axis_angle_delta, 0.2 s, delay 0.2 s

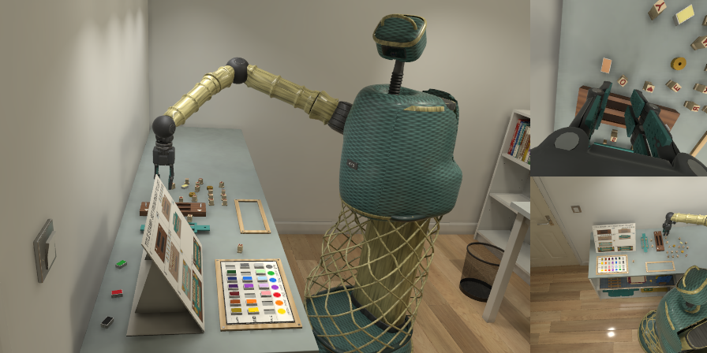R 824 -377 96, 0 1 -100, -92 38 0, 34. Base. Camera 1333 1163 799, -50 -78 -37, -86 50 9

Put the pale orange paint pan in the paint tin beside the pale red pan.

position: 1.9 -4.9 -2.2; rotation: -0.88 -0.45 -0.17 0.4
base: 0.0 0.0 0.0
